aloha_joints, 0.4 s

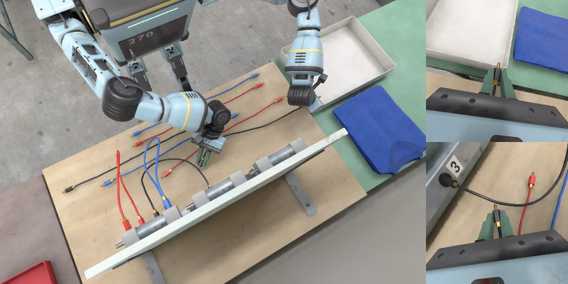R joints 117 -6 -122 73 -108 88 -45, 573 -51 897, 42 -52 -74, -79 -62 -1, 15. L joints 121 41 -125 79 -110 90 -47, 562 471 916, -2 67 -74, 100 3 0, 15. Torso joints 446. Base. Camera 783 -145 1853, -26 17 -95, 47 88 3
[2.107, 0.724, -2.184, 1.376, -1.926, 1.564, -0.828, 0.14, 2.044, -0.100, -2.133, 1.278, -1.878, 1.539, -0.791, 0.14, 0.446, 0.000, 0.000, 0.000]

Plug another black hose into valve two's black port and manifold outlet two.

[2.240, 0.827, -2.197, 1.644, -1.907, 1.673, -0.744, 0.00, 2.177, -0.014, -2.077, 1.613, -1.877, 1.572, -0.716, 0.00, 0.447, 0.000, 0.000, 0.000]
